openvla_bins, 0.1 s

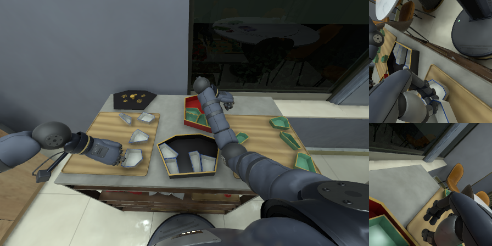R 217 -79 723, 25 64 72, 94 -35 -1, 14, tips 15 33 124, 23 61 126, 6 61 125, -10 40 66, -22 39 60. L -271 138 526, -11 28 95, -93 -36 -1, 0, tips 15 -39 123, 23 -53 125, 7 -52 125, -10 -42 56, -22 -42 51. Base. Head -16 49. Camera 1371, 0 -66 -75

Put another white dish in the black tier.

145 134 122 123 127 133 36 128 128 128 128 128 128 128 128 128 128 128 128 128 128 128 135 127 129 128 118 117 1 128 128 128 128 128 128 128 128 128 128 128 128 128 128 128 128 128 128 128 128
